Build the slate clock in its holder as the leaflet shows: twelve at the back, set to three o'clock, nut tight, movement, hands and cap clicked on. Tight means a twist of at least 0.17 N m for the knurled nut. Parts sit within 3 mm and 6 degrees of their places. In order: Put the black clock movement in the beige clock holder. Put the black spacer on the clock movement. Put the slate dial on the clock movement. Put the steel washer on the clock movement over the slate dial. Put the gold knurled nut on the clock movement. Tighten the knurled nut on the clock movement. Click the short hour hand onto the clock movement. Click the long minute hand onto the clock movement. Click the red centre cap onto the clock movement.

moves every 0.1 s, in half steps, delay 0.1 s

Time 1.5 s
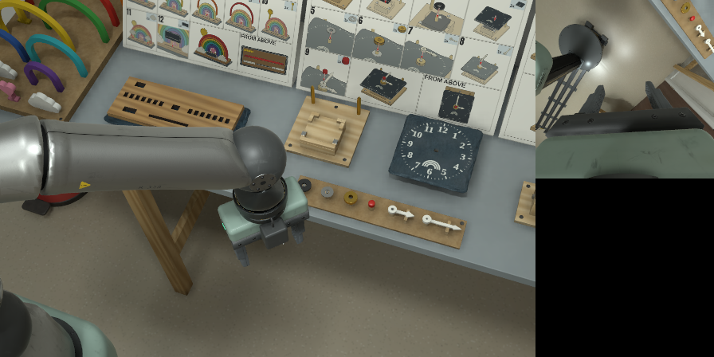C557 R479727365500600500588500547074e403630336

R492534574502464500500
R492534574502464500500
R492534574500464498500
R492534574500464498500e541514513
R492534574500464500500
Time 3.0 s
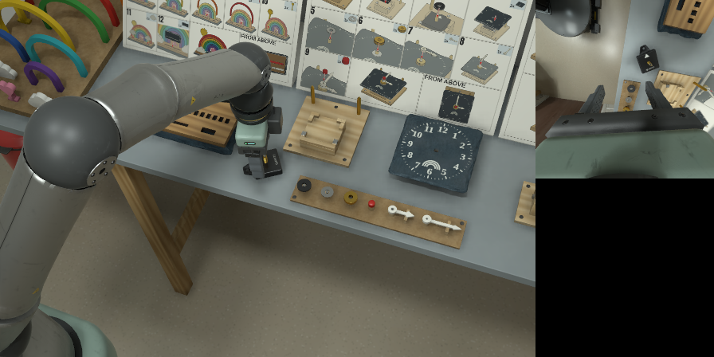C557 R472755426500600500503500600074e435649359

R492538568500466500500
R493546560502470500500
R497546542502480500500
R498542522500490498500
R497530508500494498500
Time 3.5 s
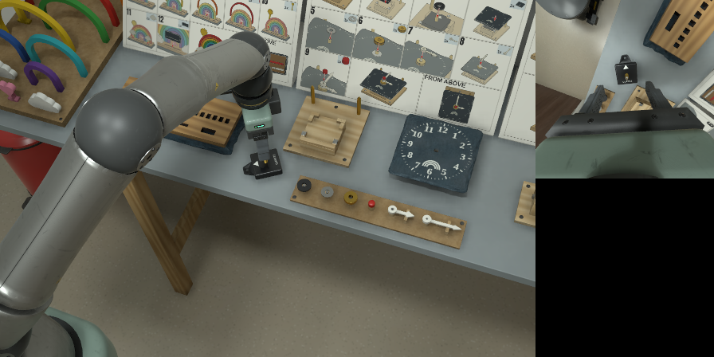C557 R471767439500600499480500598074e442659369

R500518502
R500508500
hold
hold
R502502500
R502516500
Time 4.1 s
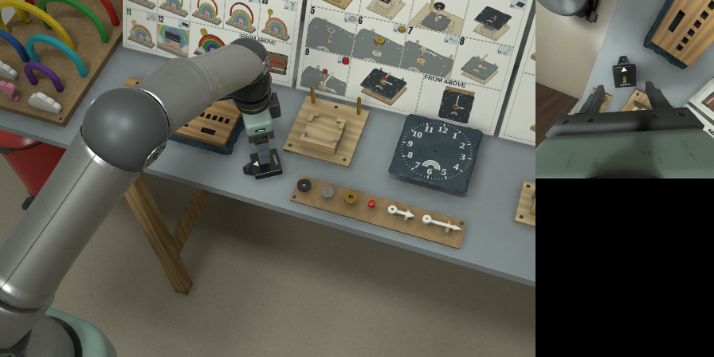C557 R471769440500600500479500598074e442661370

R504534500
R504550502
R502560500
R502556500
R502544500
